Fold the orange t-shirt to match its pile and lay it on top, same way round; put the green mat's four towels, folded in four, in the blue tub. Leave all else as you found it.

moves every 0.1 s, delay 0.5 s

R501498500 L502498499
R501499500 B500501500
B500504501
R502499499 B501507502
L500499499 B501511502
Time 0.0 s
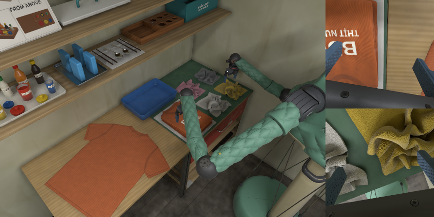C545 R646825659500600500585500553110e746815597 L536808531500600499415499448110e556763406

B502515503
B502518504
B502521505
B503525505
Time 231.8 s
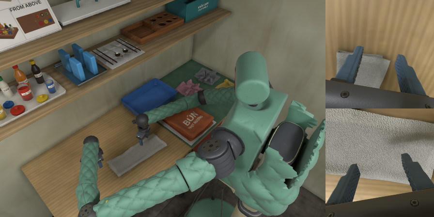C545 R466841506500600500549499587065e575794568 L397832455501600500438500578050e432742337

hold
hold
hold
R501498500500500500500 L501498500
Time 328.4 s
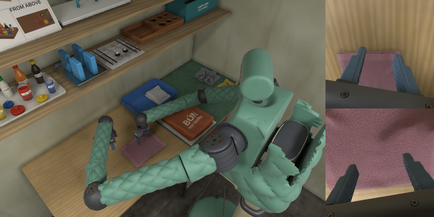C545 R464844509500600497568502574069e577789569 L416823481504600494458507590042e432746362

L501496498501501501497
R501500500
hold
hold
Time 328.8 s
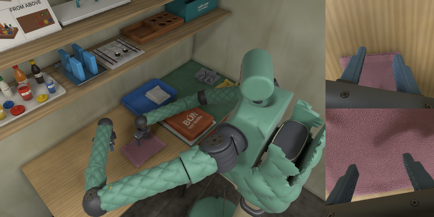C545 R464847508500600499571501570069e576791567 L415820477501600499460501592042e433743355

hold
hold
hold
R501504500500501500500
R501510500e495501496
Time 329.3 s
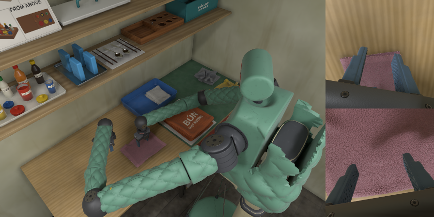C545 R464848508500600500571500570069e576792567 L415819477500600500461500592039e433743353

R501516500 Le498500506
R500517500501501501500
R500516499
R501513500
R501506500
hold
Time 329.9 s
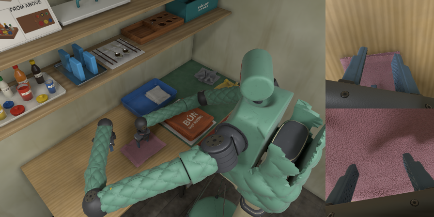C545 R464852508500600500572500569069e576792566 L415819476500600500461500592039e433742353

hold
hold
R501499500
R501501500
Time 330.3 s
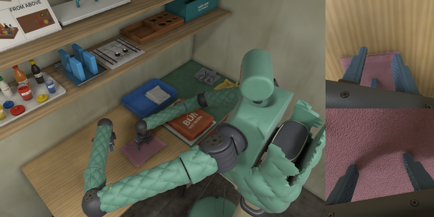C545 R464858508500600500573500569069e577794565 L415819477500600500461500592039e433742353

R501503500
R502503500
R502503500
R501503500
R501503500
hold
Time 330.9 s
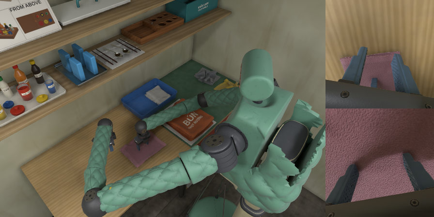C545 R463859508500600500573500569069e577795564 L415819477500600500461500592039e433742353

R502502500500500500493
R502503500
hold
hold
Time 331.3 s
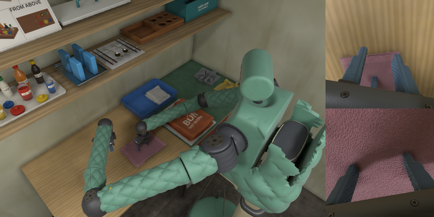C545 R463860508500600500573500569069e577795564 L415819477500600500461500592039e433742353

hold
hold
R502502500500500500493
hold
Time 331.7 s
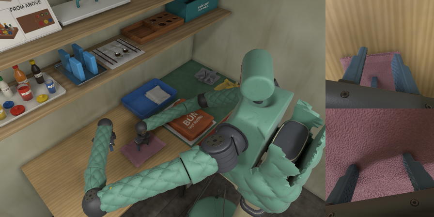C545 R463860508500600501573500569063e577795564 L415819477500600500461500592039e433742353

R502503500
hold
R502503500500500500492
hold
hold
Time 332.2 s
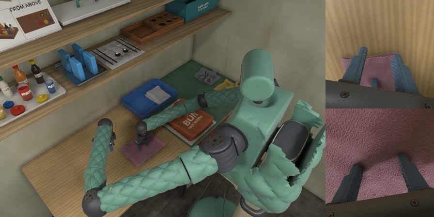C545 R463860508500600501573500569056e577795564 L415819477500600500461500592039e433742353

R502502500
R502502500500500500492
R502503500
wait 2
R502503500500500500493
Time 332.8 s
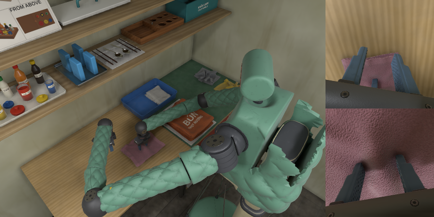C545 R463860508500600501573500569049e577795564 L415819477500600500461500592039e433742353

hold
hold
hold
R502502500500500500492
hold
